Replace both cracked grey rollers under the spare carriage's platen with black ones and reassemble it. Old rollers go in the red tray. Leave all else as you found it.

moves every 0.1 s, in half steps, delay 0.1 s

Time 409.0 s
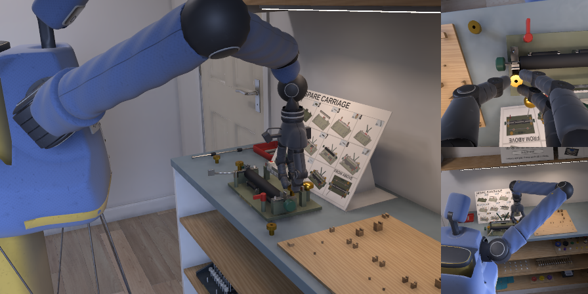C517 R545625562500600500483500599012t500482675i515517677m485516677e499511468

R494496503500600502500e503516493
R494498503500600500500
R494496503500598500500e503516493
R495496505500598500500
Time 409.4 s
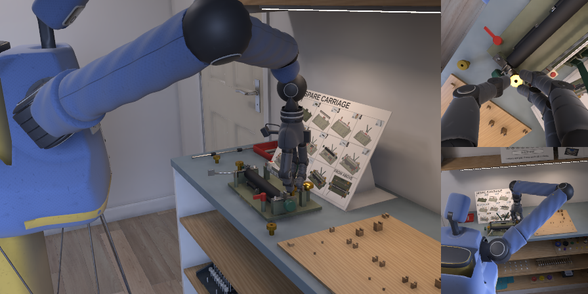C517 R545625562500600500552500585012t500482675i515517677m485516677e499514467

R497498505500600500500e505518495
R497498505500600500500t500509497i500494498m500492497
R497498505502590500500e501514494
R498498502502556500500i500496499m500490496
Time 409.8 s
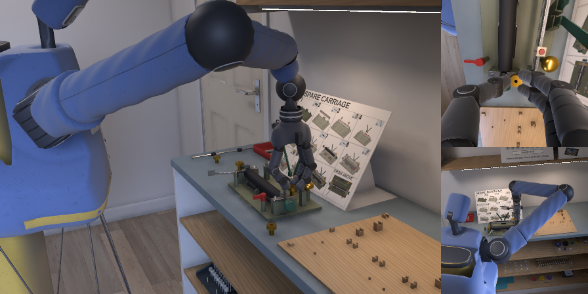C517 R544625563500600500595500531011t500482675i515515677m485517678e500517467

R498498500500522500500
hold
Rt500504499i500499501m500493498
Rt500502499i500500501m500496499
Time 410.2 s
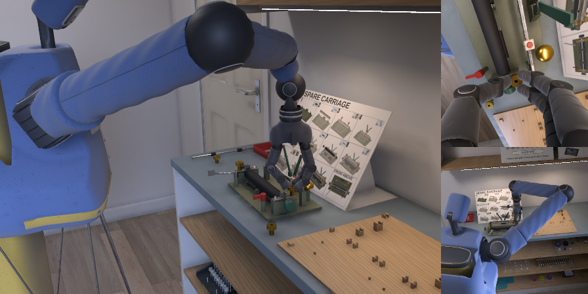C517 R544625563500600500600500506010t500483675i515515677m485516677e500517466

R498498500t500501500i500500499m500499500e498494500
R498496500t500499500i500501499m500501500e494484503
R498492502t500498500i500502500m500502500e492478503
R496490503t500497499i500503500m500504499e492480503
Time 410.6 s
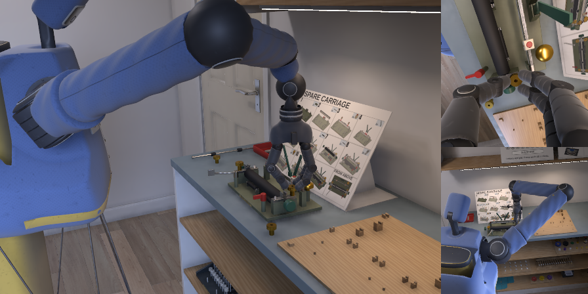C517 R544625563500600500600500506014t500481676i515517677m485518678e499514467

R498484502t500496500i500504500m500504500
R498482502i500505500m500505500
R498486500t500496501i500505501
Ri500504501m500503501
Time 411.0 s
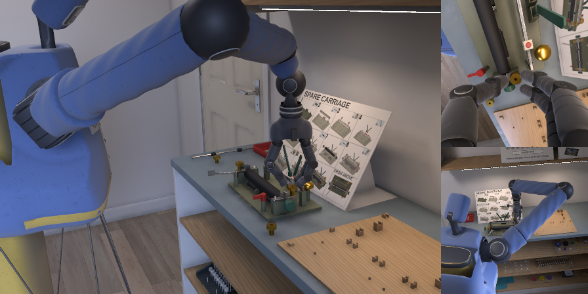C517 R544622563500600500600500506023t500477676i515521677m485523677e498511467

Ri500503501
hold
R496498501500494500500t500499501
R493498493500474500500
R488496484500450500500t500499500e487500482
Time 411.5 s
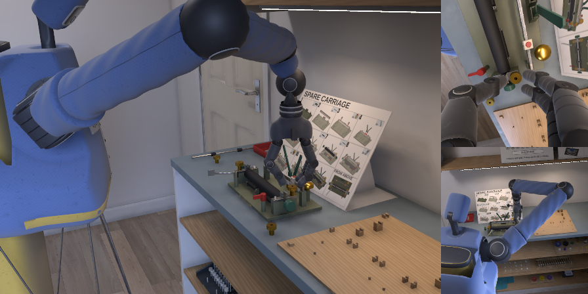C517 R544622563500600500600500507027t500475676i515524678m485524678e498511467

R482496474500428498500e480498475
R479496469500412498500e475496469
R479496467500406500500e473498468
R479496467500406500500e473498470
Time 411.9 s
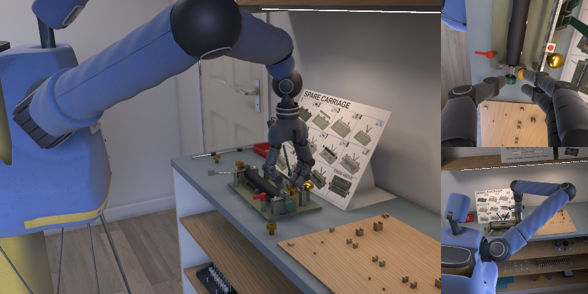C517 R541622558501600500585499553028t500474676i515524678m485524678e494510463

R479498467498406500500e475500469
R479496467498404500500e475502469
R479496467498406500500e475504469
R479496467500406498500e471502468
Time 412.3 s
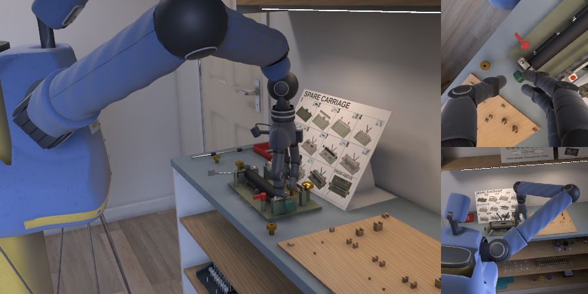C517 R538622550500600500533500594028t500474676i515524678m485524678e489509456

R479496467500406498500e471502468
R479498467498404500500e473504470
R480498471498406500500e476506473
R482502474498406500500e480508477
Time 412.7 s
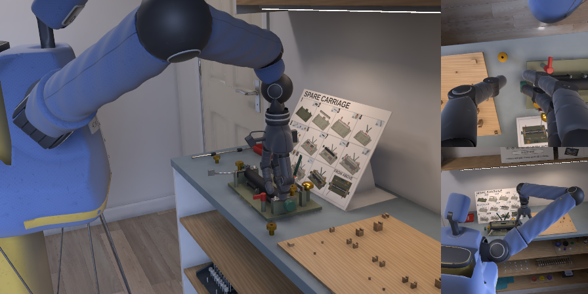C517 R534622543500600500465500594028t500474676i515524678m485524678e483509450

R482506476500404500500e480508477
R485512478500404500500e483510478
R487516480500402498500e485510482
R490520485500400498500e492512487
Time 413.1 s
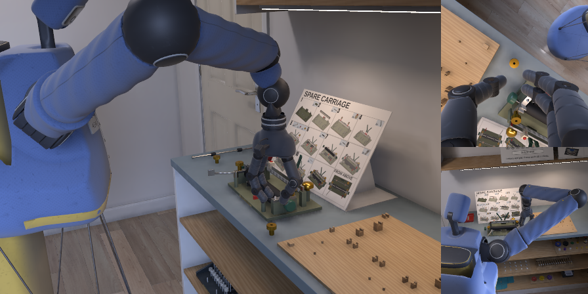C517 R530624537500600501410500543028t500474676i515524678m485524678e478511445

R493524491498402498500e499512490
R493528495498404498500e503514493
R493532497500404500500e503514495
R496528499500420500500
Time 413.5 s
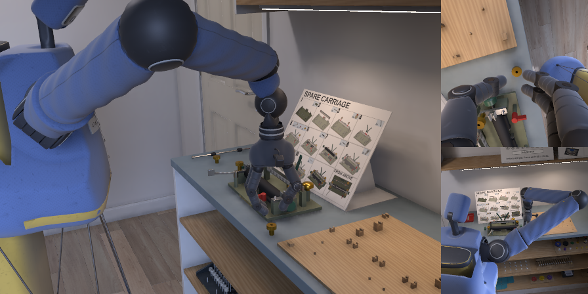C517 R529630535500600500404500474028t500474676i515524678m485524678e478512444

R498520500500442498500
R498508502500468498500
R496502503
R496498503500498500500
